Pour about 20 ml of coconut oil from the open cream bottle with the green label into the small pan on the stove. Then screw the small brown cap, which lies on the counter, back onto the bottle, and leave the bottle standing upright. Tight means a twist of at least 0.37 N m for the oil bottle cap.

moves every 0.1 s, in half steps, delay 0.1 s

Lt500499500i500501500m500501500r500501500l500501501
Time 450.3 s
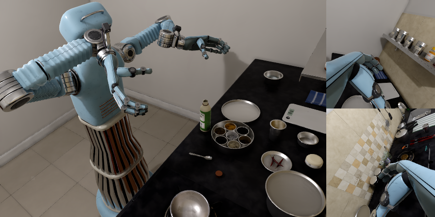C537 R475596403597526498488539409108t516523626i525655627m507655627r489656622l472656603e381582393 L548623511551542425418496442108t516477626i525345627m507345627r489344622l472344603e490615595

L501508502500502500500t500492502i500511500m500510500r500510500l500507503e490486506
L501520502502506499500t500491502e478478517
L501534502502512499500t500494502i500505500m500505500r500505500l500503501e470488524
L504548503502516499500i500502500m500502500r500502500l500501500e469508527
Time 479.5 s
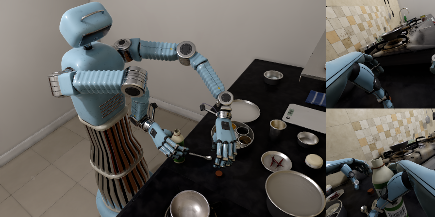C537 R500697442586550512519490402093t516534627i525644628m506644627r489645622l472647606e459615447 L534697418475596489502512599086t517463627i525360627m507360627r489359622l472356606e514624518

R499500503 L513522481508516470500
L502524492509516472500
L496522497508512477500
L496514497506508485500
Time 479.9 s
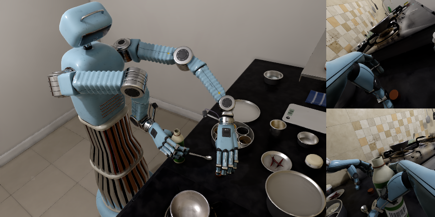C537 R500697443586550512519490402093t516534627i525644628m506644627r489645622l472647606e459616446 L537702415495600498516503599086t517463627i525360627m507360627r489359622l472356606e511626507

L498508501502504492500
hold
hold
hold
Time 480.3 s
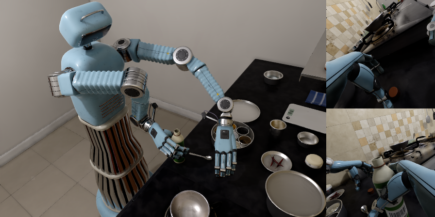C537 R500697443586550512519490402093t516534627i525644628m506644627r489645622l472647606e459616446 L537704415501600500519500598086t517463627i525360627m507360627r489359622l472356606e510625506

hold
hold
Rt500505501i500495500m500495500r500495500l500495500 L499506498t499494500i500507500m500507500r500507500l500508500
L498514497t499489500i500512500m500512500r500512500l500513500
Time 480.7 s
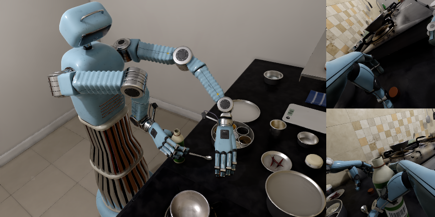C537 R500697443586550512519490402093t516534627i525644628m506644627r489645622l472647606e459616446 L537704415501600500519500598086t517462627i525360627m507360627r489359622l472356606e510625506

Rm500495500r500495500l500495500 L500526496t500489500i500512500m500512500r500512500l500512500
Rt500504500i500495500m500495500r500495500l500496500 L499534494t500488500i500512500m500512500r500512500l500512500
Rt500504500i500495500m500495500r500495500l500495500 L499538494501500502500t500488499i500512500m500512500r500512500l500512500
Rt500504500i500495500m500495500r500495500l500496500 L500538496t500488499i500512500m500512500r500512500l500512500
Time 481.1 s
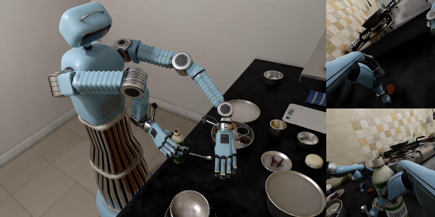C537 R500697443586550512519490402081t516540628i525637627m506637627r489638622l472640607e459616446 L537710414500600500519500598056t516448628i525375627m507375627r489374622l472373606e509630504

Rt500505500i500495500m500495500r500495500l500496500 L499532498t500488499i500512500m500512500r500512500l500512500
Rt500505500i500495500m500495500r500495500l500496500 L499524498t500489501i500512500m500512500r500512500l500512500
Rt500505500i500495500m500495500r500495500l500496500 L499516498t500489500i500506500m500507500r500507500l500504500
Rt500505500i500495500m500495500r500495500l500496499 L500508500i500505500r500507500l500505500
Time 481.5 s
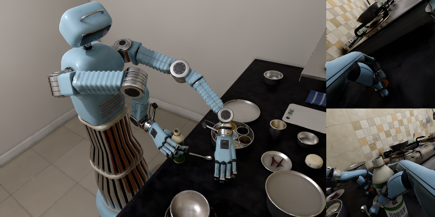C537 R500697443586550512519490402068t516546628i525631627m506631627r489632622l473634607e459616446 L537717413499600500519500598026t516433628i525390627m507390627r489390622l472389606e506638500

Rt500505500i500495500m500495500r500495500l500496500 L500506500t501487496i499509498m500503499r500505500l500503500
Rt500505500i500495500m500495500r500495500l500496500 L500504500t502479493i498515496m500506498
Rt500505500i500495500m500495500r500495500l500495500 Lt502478493i498515496m500507498
Rt500505500i500495500m500495500r500495500l500495500 Li498516496m500508498r500502500l500502500
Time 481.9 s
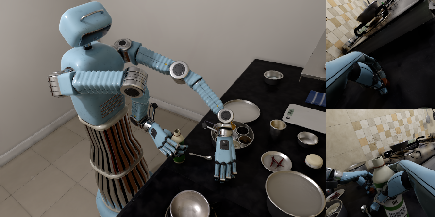C537 R500697443586550512519490402056t516552628i525625627m506625627r489625622l473629606e459616446 L537717413500600500519500598021t516428626i525390627m507391627r489395622l472392606e505639500

Rt500501500i500495500m500495500r500495500l500495500 Li498518496r500501500
Rt500499500i500495500m500495500r499500500l500495500 Lm499510498
Ri500495500m500495500r500501500l500495500 Lt503484494i498516497m499508498
Ri500495500m500495500l500495500 Lt503488496i498513498m500506499
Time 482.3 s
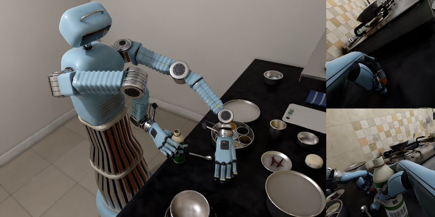C537 R500697443586550512519490402049t516553628i525619627m506619627r488624622l473622606e459616446 L537717413500600500519500598020t515427627i526390627m506391627r489396622l472394606e505639500

Ri500495500m500495500l500500499 Lt503492497i498510499
Ri500495500m500501500l500501500 Lt503485495i498515497m500507499
Ri500495500 L498502501t503482493i498517496m500508498
Rt500504500i500499500m500498500r500499500l500499501 Lt503480494r500501500
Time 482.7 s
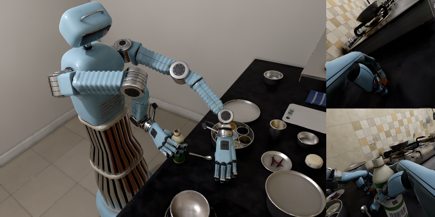C537 R500697443586550512519489402046t516553628i525613627m506617627r489624622l472622606e459616446 L537717413500600500519500598020t515428628i525390627m506392627r489396622l472394606e505639500

Rt500513500i499495499m500493499r500498500 Ll501501500
Rt500521499i499490498m500490498r500496500 Lt503481494
Rt501522498i499488498m500491498r500496500l500498500
Rt501520497i499487498m500489498r500495500
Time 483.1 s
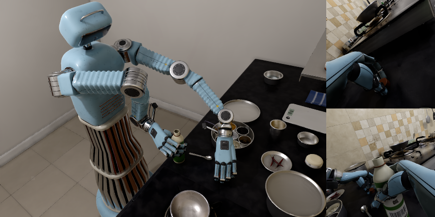C537 R500697443586550512519490402035t516561629i524609626m506615627r489623622l472621606e459616446 L537717413500600500519500598020t515428628i526391627m506392627r489397622l473394606e505639500

Rt501525495i499482498m500482497
Rr500495500l500497500
hold
hold
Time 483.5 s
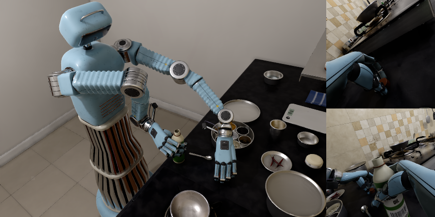C537 R500697443586550512519490402030t516562629i525606626m507612628r489622623l472621606e459616446 L537717413500600500519500598020t515428628i526391627m506392627r489397622l473395606e505639500

L498494501
L498484501t504481494i497516497
L498462501t504482494i497515497
L495442503t504487496i498513498m500506499
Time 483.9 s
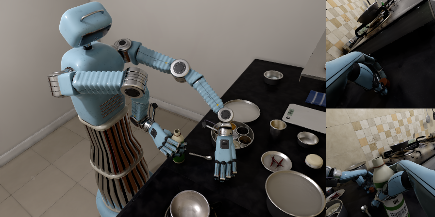C537 R500697443586549512519490402030t516562629i525606626m507612629r489622623l472621606e459616446 L537715413500600500519500598020t515428628i525391627m507392627r489397622l473395606e506637500

L491420505t503490497i499510499m500504499
R499502498 L488408507t503492498i499509499m500503499
L487400510t503486496i498513498m500505499
R498504501r500495499l501496500 L486398508t503481493i498517496m500507498
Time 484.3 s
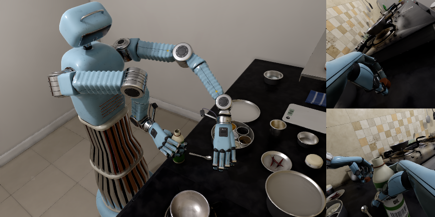C537 R500697443586549512519490402030t517562629i525606626m507612629r489622623l472621606e459616446 L535697415500600500519500598021t517429628i525390628m507392627r489397622l473395606e511621507

R498506501 L486398508t502480493
R500508500 L484400509
L477410515
R498508501 L466426521
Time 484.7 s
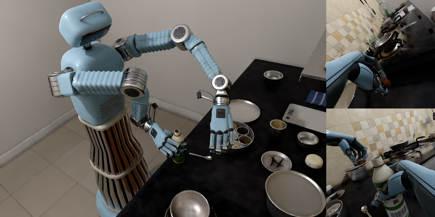C537 R500697443586549512519489402030t517562629i525606626m507612629r489622622l473620606e459616446 L531675417500600500519500598020t517428628i526390627m507392627r489397622l473395606e511603513

L449452531
L432476543
L423492550
L419500552
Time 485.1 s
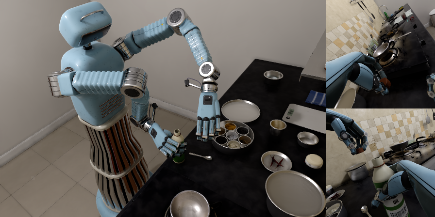C537 R500697443586549512519489403030t517562629i525606626m507612629r489622622l473620606e459616447 L519666425500600500518500598020t516428628i526390627m507392627r489397622l473395606e508588522

Rt500524494i498486499m498485495r500495500 L422504549t503482494
L429508545
L441510538
R498508501502500503500 L452510529
